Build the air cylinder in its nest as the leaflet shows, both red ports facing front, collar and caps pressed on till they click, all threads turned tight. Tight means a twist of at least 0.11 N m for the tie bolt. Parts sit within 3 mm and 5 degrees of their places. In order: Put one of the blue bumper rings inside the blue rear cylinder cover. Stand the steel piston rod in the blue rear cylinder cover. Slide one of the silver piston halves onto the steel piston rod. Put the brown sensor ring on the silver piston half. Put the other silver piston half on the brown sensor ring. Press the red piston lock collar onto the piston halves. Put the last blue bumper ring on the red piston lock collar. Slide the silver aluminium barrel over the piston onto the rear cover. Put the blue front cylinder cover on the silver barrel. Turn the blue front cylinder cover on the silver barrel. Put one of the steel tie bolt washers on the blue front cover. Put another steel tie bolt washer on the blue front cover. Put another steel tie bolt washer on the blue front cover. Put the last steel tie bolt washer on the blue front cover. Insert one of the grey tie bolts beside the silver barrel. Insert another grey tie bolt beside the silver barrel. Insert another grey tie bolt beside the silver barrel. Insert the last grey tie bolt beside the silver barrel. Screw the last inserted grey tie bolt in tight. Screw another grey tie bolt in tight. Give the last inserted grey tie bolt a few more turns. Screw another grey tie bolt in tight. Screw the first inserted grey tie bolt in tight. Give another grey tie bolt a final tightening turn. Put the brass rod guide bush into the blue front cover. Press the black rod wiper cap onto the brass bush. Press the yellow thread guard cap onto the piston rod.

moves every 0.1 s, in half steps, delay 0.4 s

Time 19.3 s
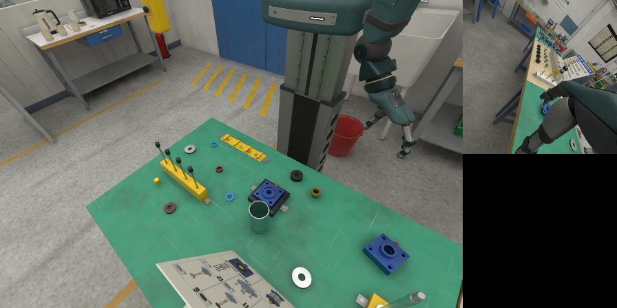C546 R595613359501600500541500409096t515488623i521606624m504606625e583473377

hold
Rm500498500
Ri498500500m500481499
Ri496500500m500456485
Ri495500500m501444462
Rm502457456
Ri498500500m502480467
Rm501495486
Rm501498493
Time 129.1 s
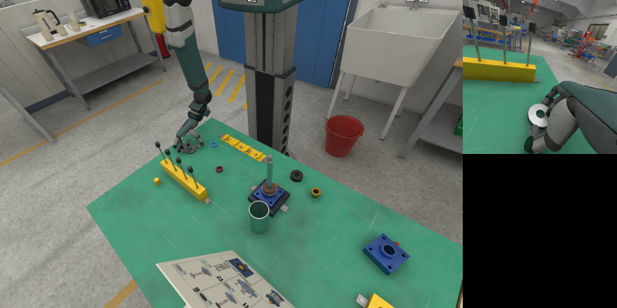C546 R442664412515588454405500469029t516517607i516578608m506544574e459532446

Ri501494499m500500497
R500500500m500500497
R500494500
R500484500m500500497
R502466496
R510452490500498500500m500500497
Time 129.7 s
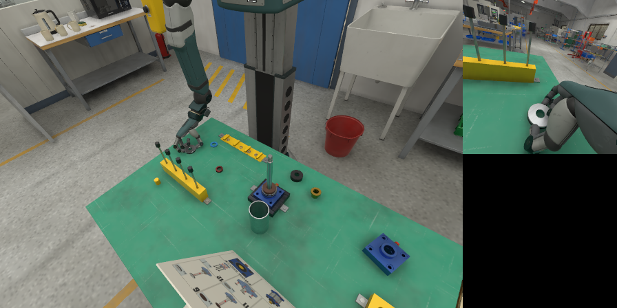C546 R442665412515588454405500469028t516518607i516577608m506544570e459532446

R532440470500490500500
R553436453500482500500
R567436439500480500500m500501498
R573440435500478498500
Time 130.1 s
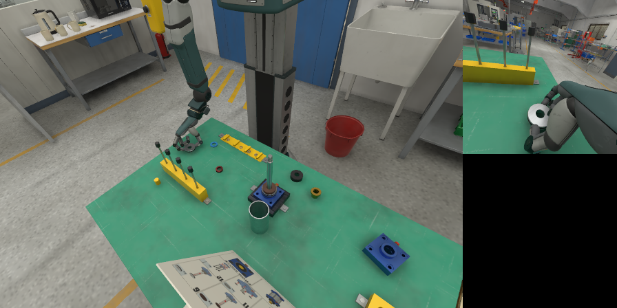C546 R442661412515588454405500469028t516518607i516577608m506544566e459528445

R575444433500478498500
R577446433500478500500
R579446431500478500500
R579446431500478500500
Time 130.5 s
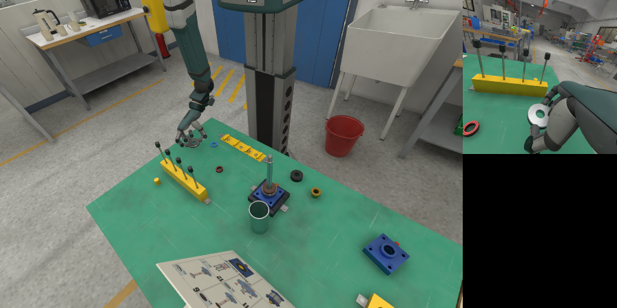C546 R452648403519588456409500459028t516518607i516577608m506544564e466515439

R581446431500478500500
R579448433500480500500
R579448433500480498500
R579446431500482498500
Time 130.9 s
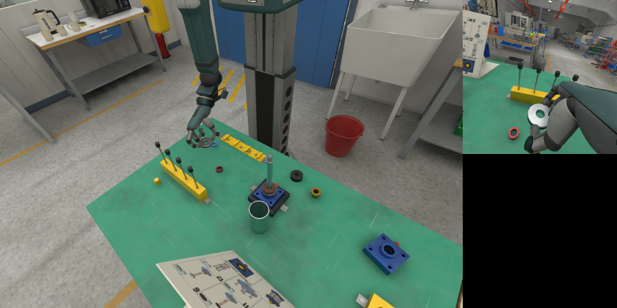C546 R468636389526588460417500445028t516518607i516577608m506545563e478503433

R579446433500482500500
R579446433500482500500
R577446433500484500500
R575448433500484500500
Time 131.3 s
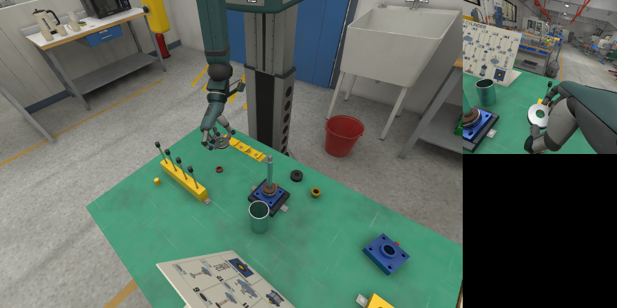C546 R485624375532588465426500432028t516518607i516577608m506545563e491493430

R577454433498484500500
R575466437498486500500
R555494455500490500500
R530520476
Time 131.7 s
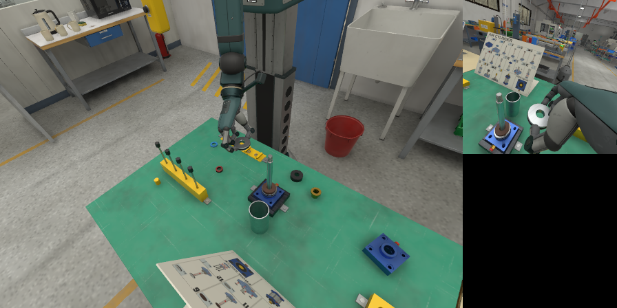C546 R501613361537588470436500423028t516518607i516577608m506545563e502485431

R512522490
hold
R502500502500500500500
hold
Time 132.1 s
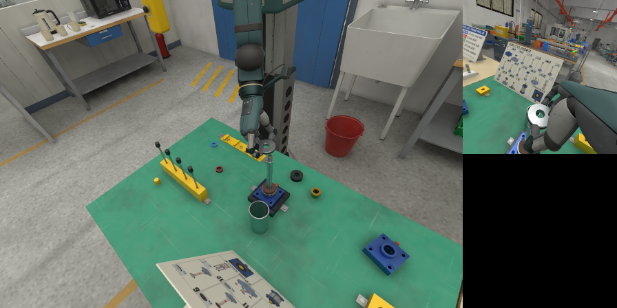C546 R516607349539588473444500417028t516518607i516577608m506545563e510485430

R500502500
R500512500
R498520502t501506499
R498524502498500500500
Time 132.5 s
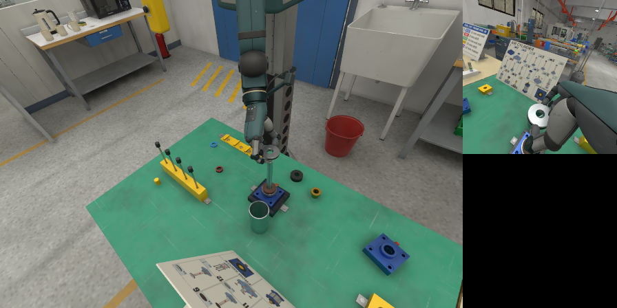C546 R518609347540588474445500417028t516518607i516577608m506545563e511488429

R500524502
R500526502
R500526500
R498526500
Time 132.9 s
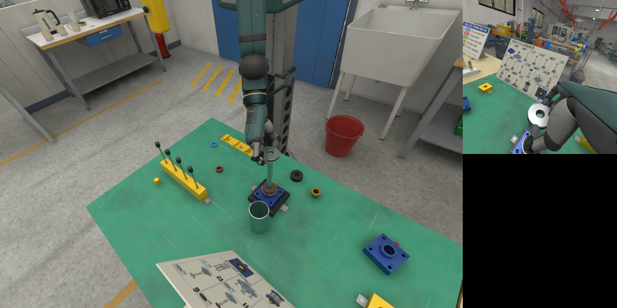C546 R518612348540588474445501417028t516518607i516577608m506545563e511489429

R498528500
R498544502
R500558500
R500572500
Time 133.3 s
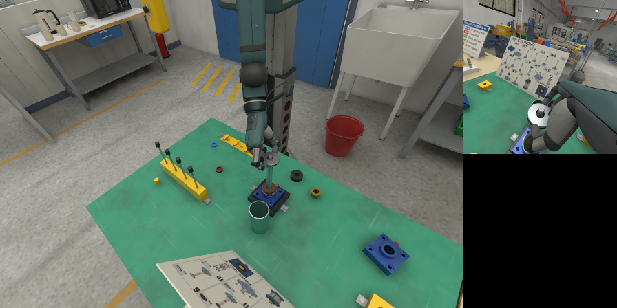C546 R518617348540588473445500417028t516518607i516577608m506545563e511494427

R500578500
R498576502
R498568502
R498550502
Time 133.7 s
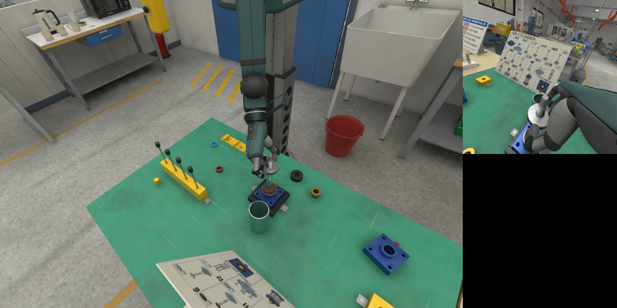C546 R518627348540588473445500417028t516518607i516577608m506545563e511503426

R500530502
R500512502
R498504502
R498500500
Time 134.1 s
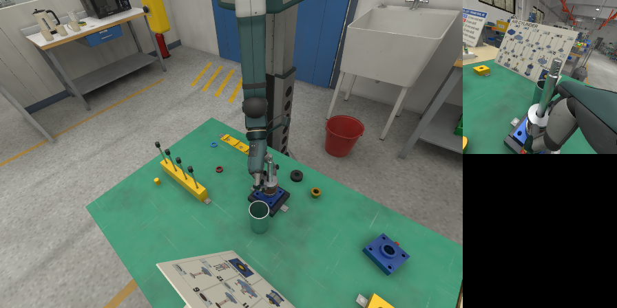C546 R518643348540588473445500417028t516518607i516577608m506545563e511519425

hold
Rt501505499i500495499
Rt500502500i500498500
Rt500499500i500501500
